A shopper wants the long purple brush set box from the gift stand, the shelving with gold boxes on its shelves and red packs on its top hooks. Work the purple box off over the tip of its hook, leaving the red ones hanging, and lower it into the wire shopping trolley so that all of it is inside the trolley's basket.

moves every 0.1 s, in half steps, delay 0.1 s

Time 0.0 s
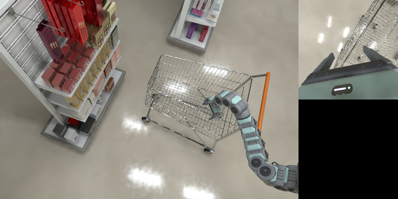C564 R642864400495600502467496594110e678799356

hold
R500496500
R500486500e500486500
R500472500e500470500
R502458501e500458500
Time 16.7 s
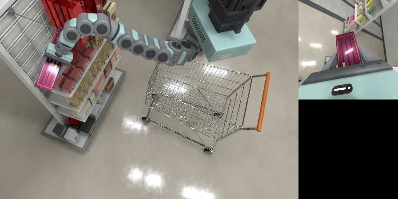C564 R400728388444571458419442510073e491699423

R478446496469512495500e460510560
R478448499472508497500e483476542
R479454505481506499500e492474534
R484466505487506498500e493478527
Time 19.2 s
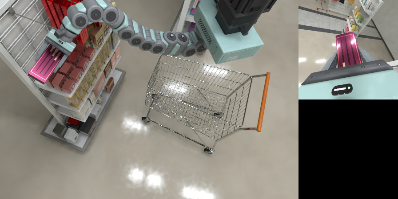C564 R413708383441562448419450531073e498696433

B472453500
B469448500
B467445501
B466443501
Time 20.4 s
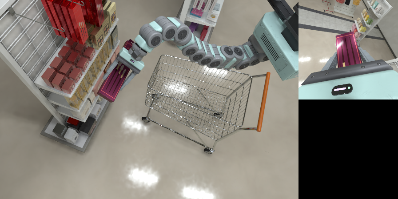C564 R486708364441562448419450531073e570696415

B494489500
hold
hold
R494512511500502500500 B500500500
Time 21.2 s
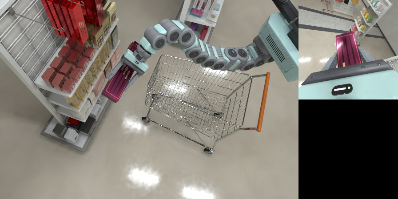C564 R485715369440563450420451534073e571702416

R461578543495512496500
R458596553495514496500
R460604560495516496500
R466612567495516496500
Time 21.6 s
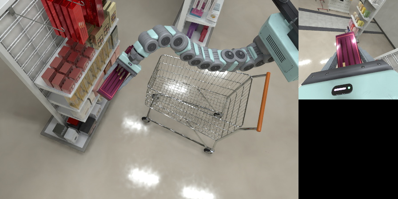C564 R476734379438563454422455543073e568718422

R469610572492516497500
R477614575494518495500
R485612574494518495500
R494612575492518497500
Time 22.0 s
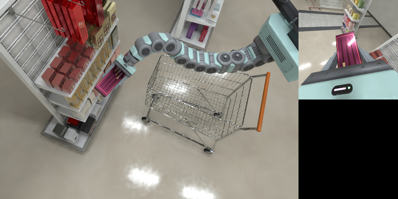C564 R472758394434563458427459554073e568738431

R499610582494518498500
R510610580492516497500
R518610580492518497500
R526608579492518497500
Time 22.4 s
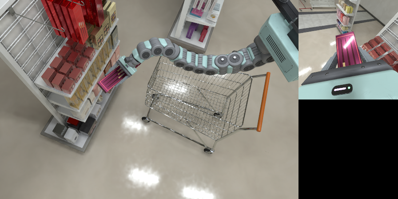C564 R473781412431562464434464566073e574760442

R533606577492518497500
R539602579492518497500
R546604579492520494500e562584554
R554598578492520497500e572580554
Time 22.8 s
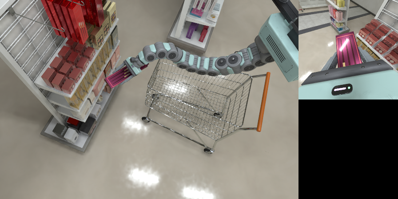C564 R481803428428562470443470576073e585780452

R561594575492520497500e580576554
R569594571492520497500e583580549
R573588569492520497500
R582588568491522496500
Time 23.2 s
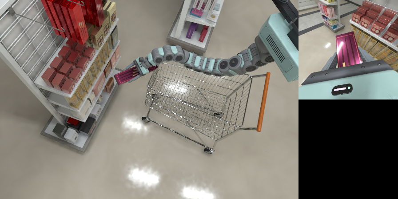C564 R496823444425563478454476586073e603796463

R586582566490522497500
R590582564491522498500
R593580559492522497500
R598580555492524497500e602568483
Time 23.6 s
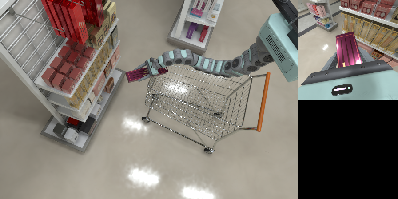C564 R515840457423563487469482593073e624810468

R601574552492524497500e597570450
R604574547490526497500e595564429
R604572547491526498500e592552423
R605576543492528497500e592542433
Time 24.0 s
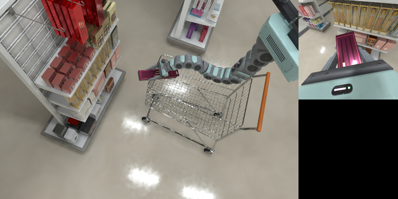C564 R537855468423563496486489598073e645824455

R605578540492528497500e586534431
R605580536495528496500
R603582532494530498500
R601588528494530498500
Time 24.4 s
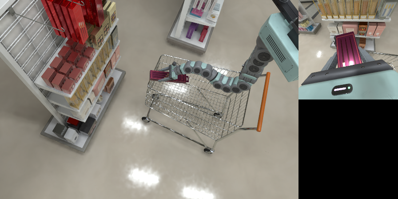C564 R559872475424565509507494600073e663830442

R598594525495530496500e561520438
R593598522495528496500e550518443
R590600517495528496500e549518454
R589604514495528496500e546520465
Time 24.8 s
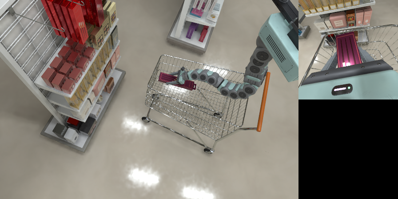C564 R580892480429567521527499596073e676834432

R587606510496526495500e540522470
R585612506496526495500e532522474
R579608504498526496500e525522479
R573600499498522496500
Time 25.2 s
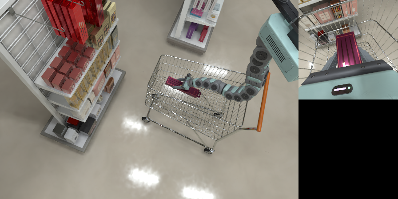C564 R597915482435569532545501589073e685839427

R565586496498518496500
R550566497498514496500
R538550496500512497500
R528538496500508497500
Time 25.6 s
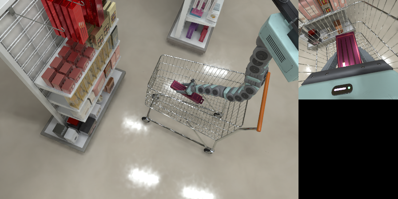C564 R609930481440570538554501584073e687843427

R522528497500506497500
R512516501
R506506499498502499500
hold
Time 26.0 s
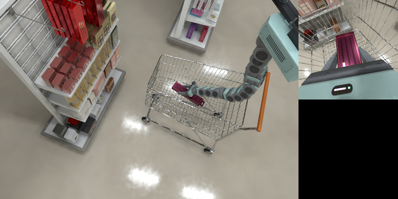C564 R612934480442571540557501582073e688844427

hold
hold
R500504500
R500512500e499512502
R500524500e498526499
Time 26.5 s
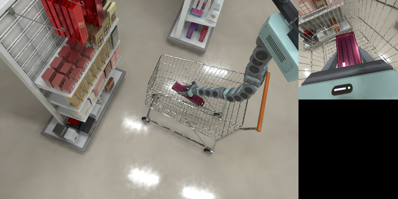C564 R612934481442571540557501582073e687844427

R498536499e498538499
R500548500e499544504
R499554502e498548509
R499548502e498546503
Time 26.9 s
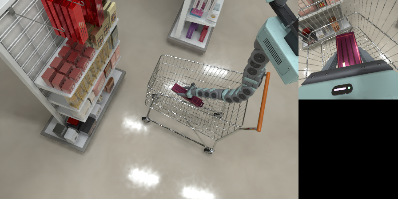C564 R612943480442571539557501582073e687853428

R499544502e497544500
R500540500e500542497
R499540502e500542497
R500544500e500544500
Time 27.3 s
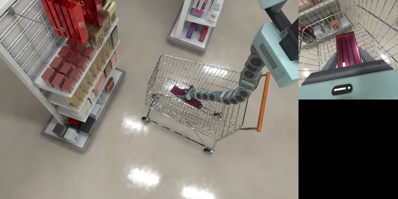C564 R612954480442571540557501582073e687863428

R500544500e500544500
R502540501e501542498
R500540500e501542498
R500544500e500544500
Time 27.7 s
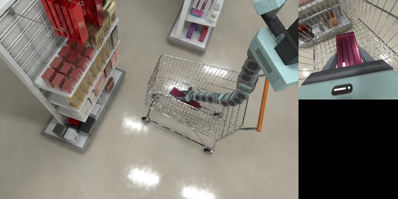C564 R612963480442571540557501582073e687872428

R500544500e498544499
R500540500e500542497
R500532500e502538491
R500520500e502530491
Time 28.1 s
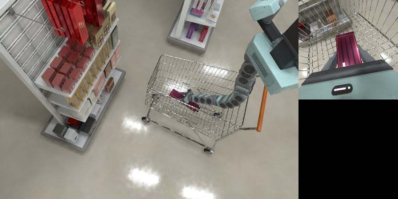C564 R612971480442571540557501582073e687881427

R500508500
hold
hold
hold
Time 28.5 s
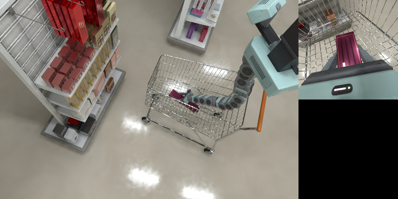C564 R612972481442571540557501582073e687882427

hold
R500506500
R500512500
R500516500
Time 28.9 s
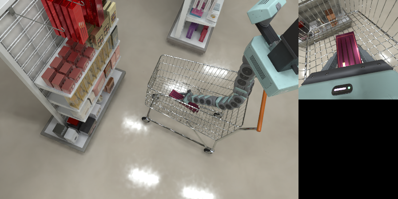C564 R612973480442571540557501582073e687883428

R500518500
R500520500
R503522500
R503518500
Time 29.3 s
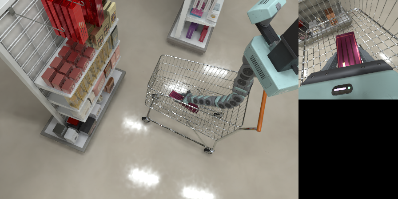C564 R612978480442571540557501582073e686884431

R502512501501500498522
R500508500
hold
hold
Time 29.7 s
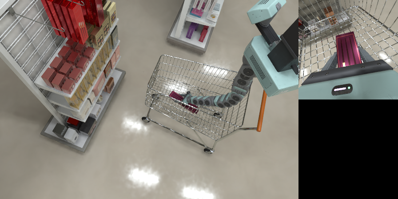C564 R612979481442571540557500582080e686885432

hold
R498502496
hold
hold
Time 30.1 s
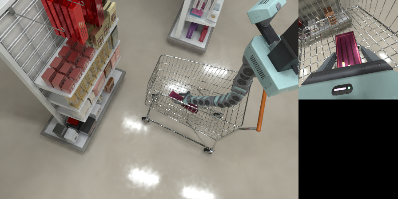C564 R612979481442571540557500582095e686885432

R501494498
R498486499
R497470500
R495454504
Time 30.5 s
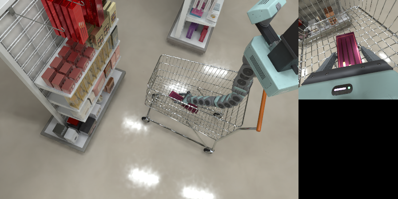C564 R611975481442571540557500582095e686884429

R492436504500500503500
R484420508501500506500
R476412515502500507500
R467408521506500509500
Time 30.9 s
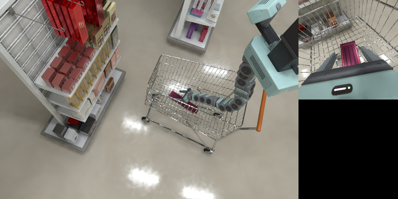C564 R609960482441570541557501582095e686878420

R455408524508498513500
R453408527509498514500
R450410527508500513500
R446408530508500516500
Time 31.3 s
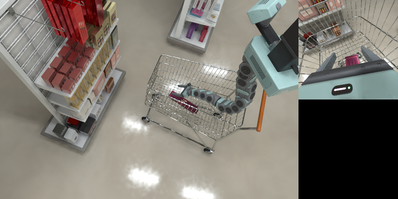C564 R599939489435561545557501582095e681874417

R446408530508500516500
R449408529508498516500
R449414525509498514500e483490510
R457422525508500513500e485492514
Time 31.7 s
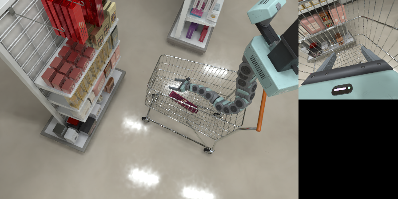C564 R590922494430553547557502582095e676870417

R465434521506500512500e484492508
R471450516506500509500e485494506
R481468509504498505500e492496504
R489480504502498504500
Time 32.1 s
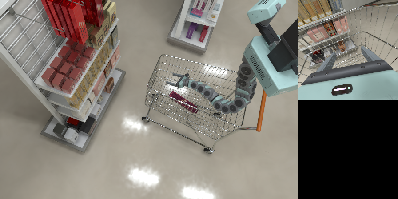C564 R583911497427547549557502582095e672869418

hold
R498498499
R500500500
hold
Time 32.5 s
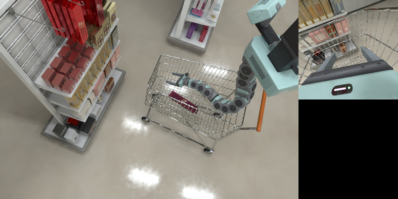C564 R583910498426546549556502583095e672869419

hold
hold
hold
hold
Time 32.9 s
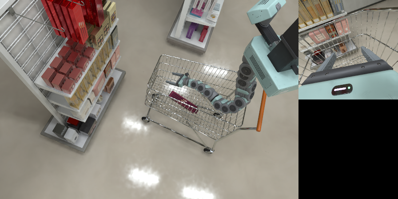C564 R583910498426546549556502583095e672869419

hold
hold
hold
hold
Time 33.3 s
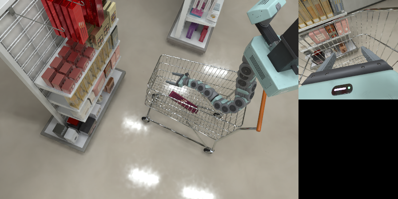C564 R583910498426546549556502583095e672869419

done
